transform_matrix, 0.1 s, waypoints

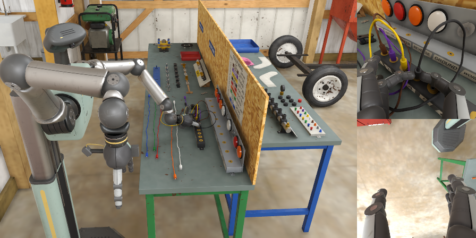R 339 -593 435, 0 0 -100, 0 100 0, 126, tips 0 -75 145, 23 74 147, 0 74 147, -23 74 147. L 685 420 45, 74 52 -43, 57 -82 1, 7, tips 0 15 130, 23 -81 143, 0 -10 131, -23 -82 144. Base. Camera 460 -1316 1057, 5 87 -49, 100 -6 0
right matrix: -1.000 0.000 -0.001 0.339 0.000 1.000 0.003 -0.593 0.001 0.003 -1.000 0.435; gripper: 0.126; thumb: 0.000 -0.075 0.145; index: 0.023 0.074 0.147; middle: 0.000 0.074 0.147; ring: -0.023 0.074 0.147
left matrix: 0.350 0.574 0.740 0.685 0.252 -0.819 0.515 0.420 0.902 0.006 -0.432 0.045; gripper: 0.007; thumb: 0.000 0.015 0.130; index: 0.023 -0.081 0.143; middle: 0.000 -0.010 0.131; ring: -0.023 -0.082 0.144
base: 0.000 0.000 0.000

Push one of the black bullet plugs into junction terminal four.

right matrix: -1.000 0.000 -0.001 0.341 0.000 1.000 0.001 -0.591 0.001 0.001 -1.000 0.435
left matrix: 0.364 0.571 0.736 0.685 0.243 -0.821 0.517 0.418 0.899 -0.009 -0.437 0.043; gripper: 0.030; thumb: 0.000 0.024 0.129; index: 0.023 -0.103 0.129; middle: 0.000 -0.025 0.131; ring: -0.023 -0.102 0.129
